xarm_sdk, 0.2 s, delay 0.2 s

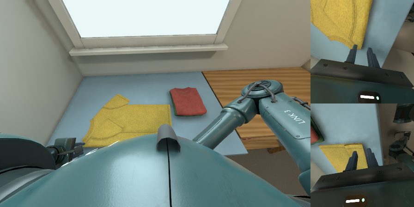R 248 -62 46, 41 4 -91, -91 -9 -41, 29. L 207 371 45, 40 3 -91, -91 -8 -41, 30. Base. Head 5 52. Camera 104 6 565, 61 5 -79, 9 -100 0
right.set_servo_cartesian([248.2, -62.2, 46.1, -156.0, 0.3, -84.4])
right.set_gripper_position(224)
left.set_servo_cartesian([206.8, 371.2, 44.7, -156.0, 0.0, -85.1])
left.set_gripper_position(235)
base.move(0.0, 0.0, 0.0)
head.move(5.1, 51.9)

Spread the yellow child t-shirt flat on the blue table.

right.set_servo_cartesian([248.1, -63.0, 71.9, -165.0, 0.4, -84.5])
right.set_gripper_position(247)
left.set_servo_cartesian([206.8, 370.3, 69.9, -165.0, 0.0, -85.1])
base.move(-0.2, 0.1, 0.0)
